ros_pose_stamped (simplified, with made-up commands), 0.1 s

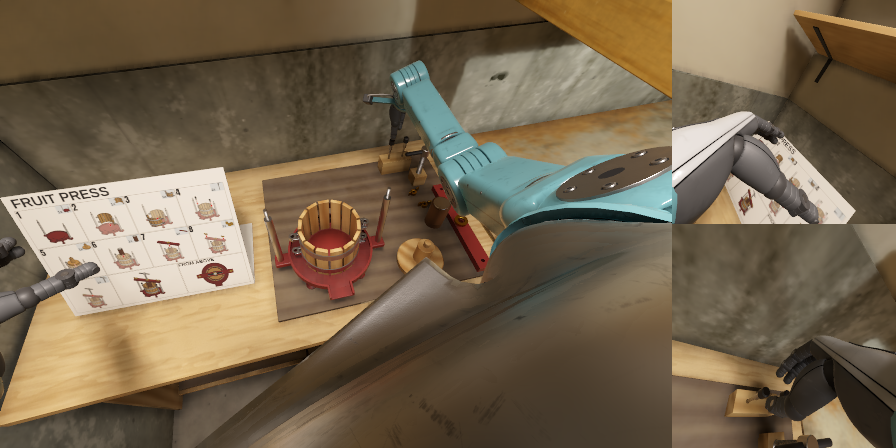R 516 -616 170, 0 1 -100, 57 -82 0, 31, tips 15 24 124, 22 69 125, 4 70 125. L 433 120 385, 55 -77 -32, -81 -59 1, 96, tips 15 12 123, 21 -106 124, 4 -106 125. Base. Head -39 55. Camera 85 -46 696, 44 -36 -82, -63 -77 0
right_pose: {position: {x: 0.5156, y: -0.6157, z: 0.1700}, orientation: {x: -0.955, y: -0.297, z: -0.002, w: 0.002}}
right_gripper: {position: 0.0308}
right_thumb: {thumb_x: 0.0148, thumb_y: 0.0239, thumb_z: 0.1243}
right_index: {index_x: 0.0215, index_y: 0.0695, index_z: 0.1253}
right_middle: {middle_x: 0.0044, middle_y: 0.0699, middle_z: 0.1254}
left_pose: {position: {x: 0.4329, y: 0.1202, z: 0.3853}, orientation: {x: 0.724, y: -0.368, z: 0.518, w: 0.267}}
left_gripper: {position: 0.0960}
left_thumb: {thumb_x: 0.0151, thumb_y: 0.0119, thumb_z: 0.1231}
left_index: {index_x: 0.0212, index_y: -0.1056, index_z: 0.1243}
left_middle: {middle_x: 0.0041, middle_y: -0.1062, middle_z: 0.1253}
base: {forward: 0.0000, left: 0.0000, turn_left: 0.000}
head: {pan: -0.686, tilt: 0.961}

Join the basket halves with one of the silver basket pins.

right_pose: {position: {x: 0.5169, y: -0.6157, z: 0.1570}, orientation: {x: -0.955, y: -0.297, z: 0.002, w: 0.000}}
right_gripper: {position: 0.0313}
right_thumb: {thumb_x: 0.0149, thumb_y: 0.0233, thumb_z: 0.1244}
left_pose: {position: {x: 0.4329, y: 0.1202, z: 0.3847}, orientation: {x: 0.724, y: -0.368, z: 0.518, w: 0.267}}
base: {forward: -0.0001, left: -0.0001, turn_left: 0.000}
head: {pan: -0.685, tilt: 0.961}
